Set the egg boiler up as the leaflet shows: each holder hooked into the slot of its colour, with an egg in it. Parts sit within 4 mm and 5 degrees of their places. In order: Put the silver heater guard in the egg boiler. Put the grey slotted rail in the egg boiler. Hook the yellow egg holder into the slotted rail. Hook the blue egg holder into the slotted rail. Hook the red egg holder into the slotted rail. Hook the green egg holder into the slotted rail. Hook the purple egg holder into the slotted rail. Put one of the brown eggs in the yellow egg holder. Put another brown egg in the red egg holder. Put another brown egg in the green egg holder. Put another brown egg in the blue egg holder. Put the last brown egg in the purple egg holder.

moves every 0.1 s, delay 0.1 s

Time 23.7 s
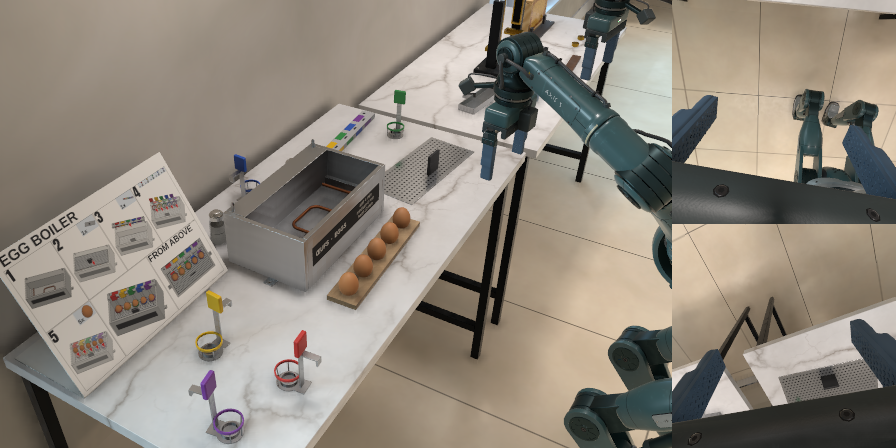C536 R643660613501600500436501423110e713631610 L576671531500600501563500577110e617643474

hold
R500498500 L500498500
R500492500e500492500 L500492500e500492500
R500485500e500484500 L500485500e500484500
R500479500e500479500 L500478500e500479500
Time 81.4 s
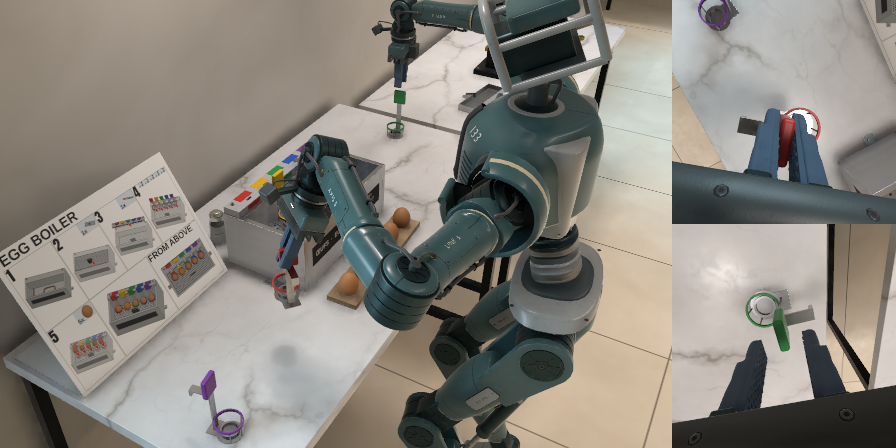C536 R545715714501600499540500592032e606658673 L473696493463592492478500597009e518657428

L492489539501535500500
L492489539500535501500
L492490539500536501500
L493491538500536500500
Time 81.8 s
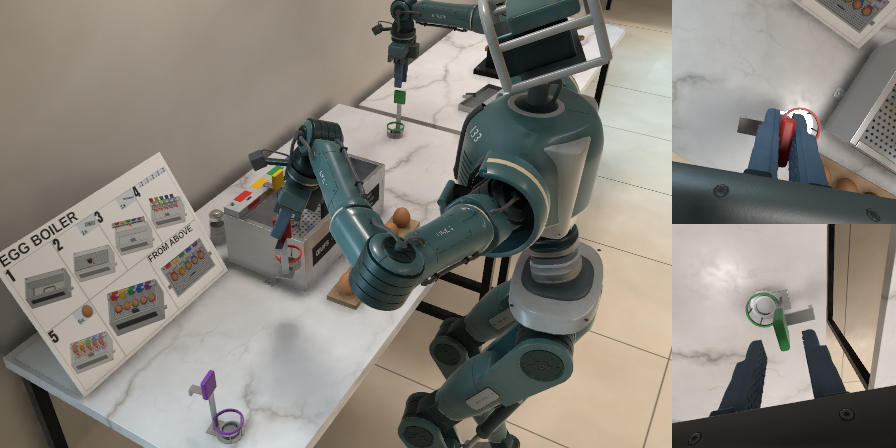C536 R545715714501600499540500592032e606658673 L470691509463592512529499596009e513652434

L494492538500535500500
L494494538500535500500
L494497538500536500500
L495499538501536500500e483494523
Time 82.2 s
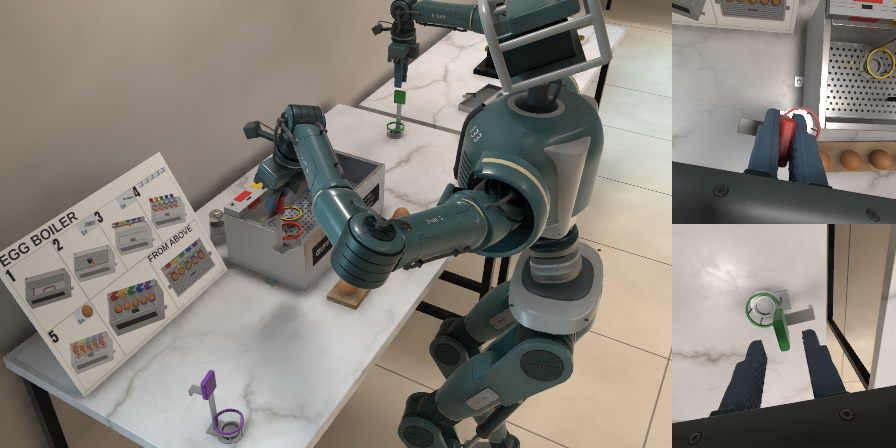C536 R545715714501600499540500592032e606658673 L467688524472592527569499573009e508650440

L495500538501536500500e482495526
L495499537500536501500e481497529
L495500536500535501500e480499533
L496500535500535500500e481500536
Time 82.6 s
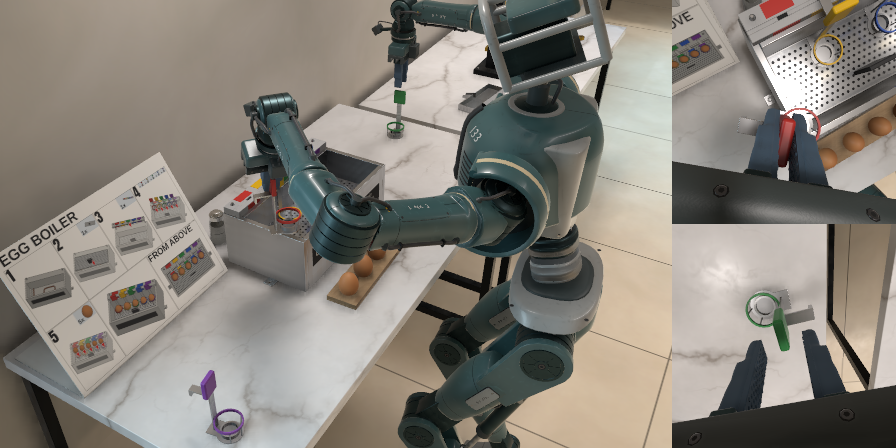C536 R545715714501600499540500592032e606658673 L465688542492592539598499522009e498648455

L496500535500536500500e481503540
L495501534500535501500e483504542
L496508530501531501500e486506539
L496515525501526500500
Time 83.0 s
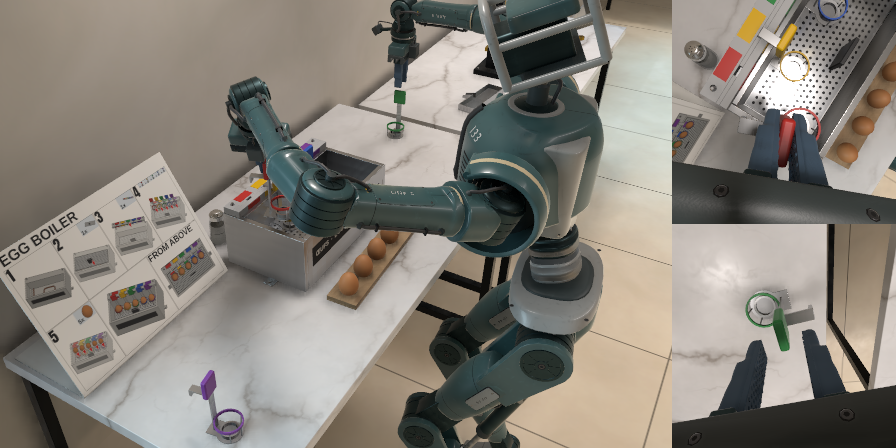C536 R545715714501600499540500592032e606658673 L463688557512592538596500471009e490650472

L495524517500517500500
L495530511500510500500
L494531507
L493526504500501501500
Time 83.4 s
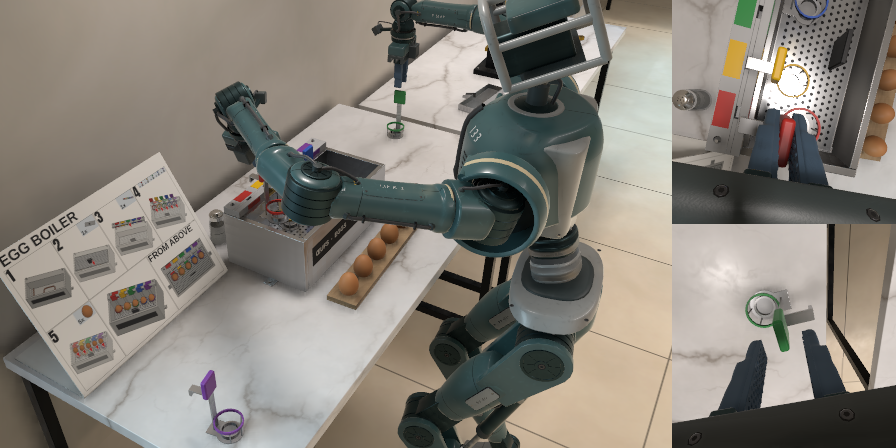C536 R545715714501600499540500592032e606658673 L461699564520591535587500450009e487656481

L495518503
L497511502
L498505501
hold
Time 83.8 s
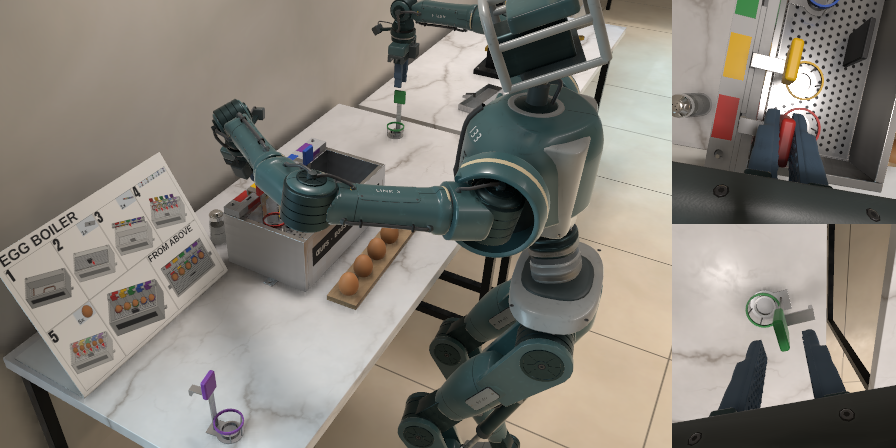C536 R545715714501600499540500592032e606658673 L459706565520592535586501450009e487659482

hold
hold
L500501500e500497501
L499503501
L499505501
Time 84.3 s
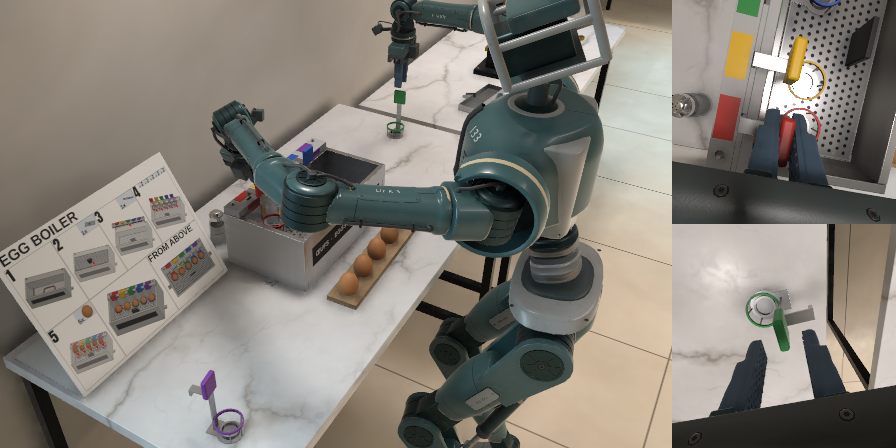C536 R545715714501600499540500592032e606658673 L458707565519592535587501450009e487658482

L500506500
L500506500
L500505500
L500506500
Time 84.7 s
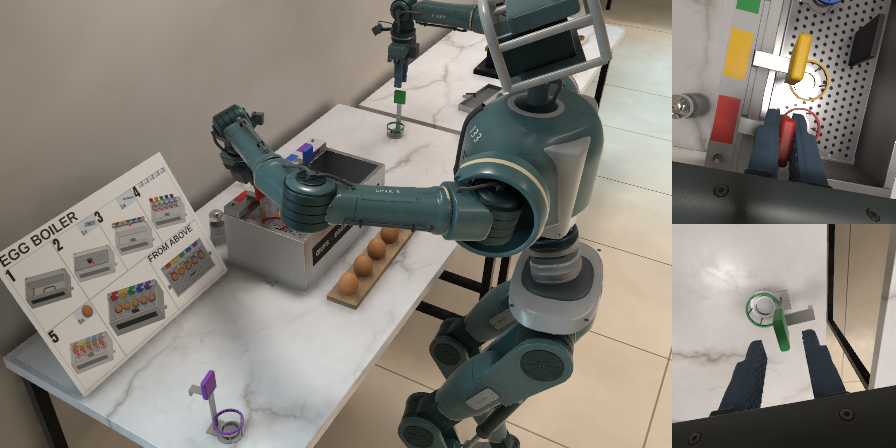C536 R545715714501600499540500592032e606658673 L458709565519592535587501450009e487659482

L500505500
L500504500
L500502500
hold
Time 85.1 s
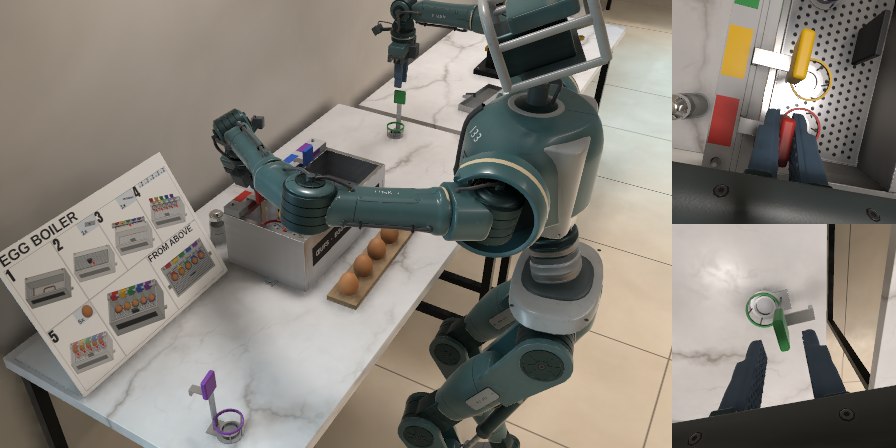C536 R545715714501600499540500592032e606658673 L458711565519592535587501450009e486660482

hold
L500501500500500500514
hold
L500500500
hold
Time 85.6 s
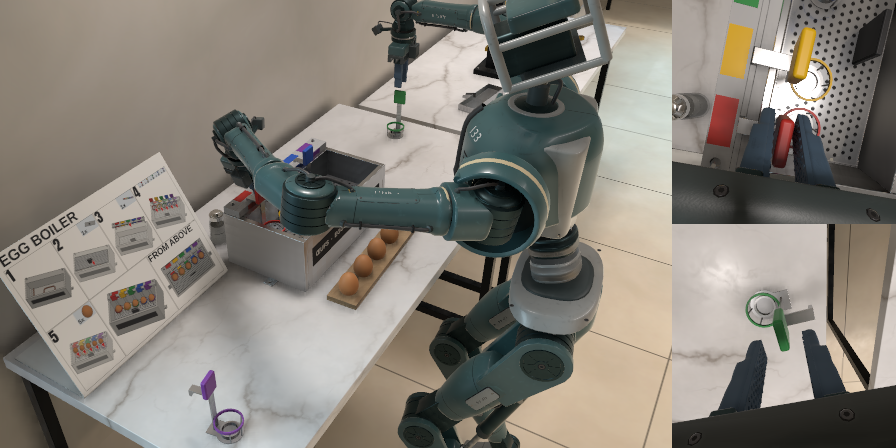C536 R545715714501600499540500592032e606658673 L458711565519592535587501450024e486661482

hold
hold
R500508499 L500487500
R500517498500499500500 L500474498
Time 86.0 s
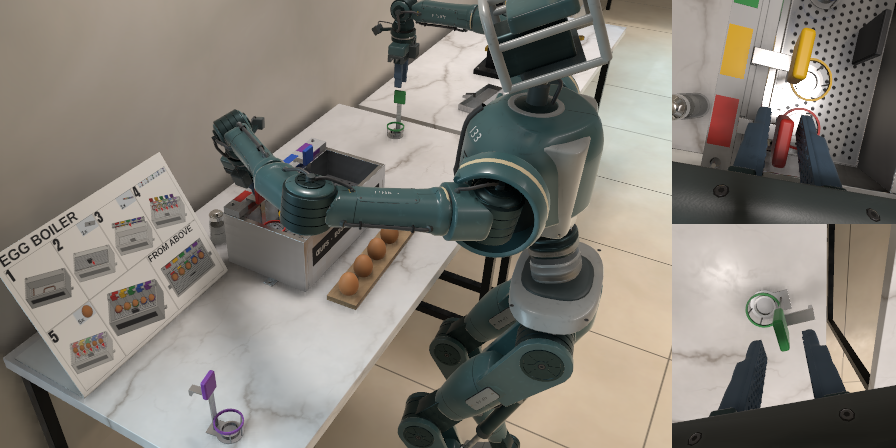C536 R544716714501600499540500592032e606658673 L458709565519592535587501450023e487660482

R501522498 L499468492e503484495
R501522499500499500500 L498472482500499500509
R500520499 L497481466500498499500
R500517500 L495491452500498499500
